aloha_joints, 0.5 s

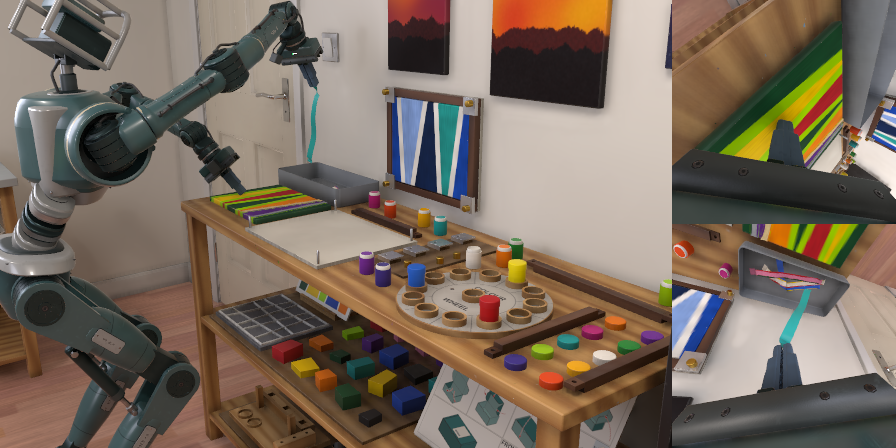R joints 117 5 -91 38 97 -83 5, 663 -57 336, 49 14 -86, -47 88 -12, 1. L joints 96 45 -111 116 62 -39 -51, 485 72 30, 43 -47 -77, 53 -56 64, 0. Torso joints 263. Base. Camera -380 -1786 541, 52 81 -29, 84 -55 -3
[1.681, 0.783, -1.934, 2.027, 1.090, -0.675, -0.896, 0.00, 2.042, 0.082, -1.595, 0.659, 1.690, -1.441, 0.082, 0.01, 0.263, 0.000, 0.000, 0.000]

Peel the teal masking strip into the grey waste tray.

[1.677, 0.778, -1.938, 2.020, 1.095, -0.673, -0.900, 0.00, 2.018, 0.144, -1.594, 0.671, 1.615, -1.346, 0.619, 0.00, 0.263, 0.000, 0.000, 0.000]
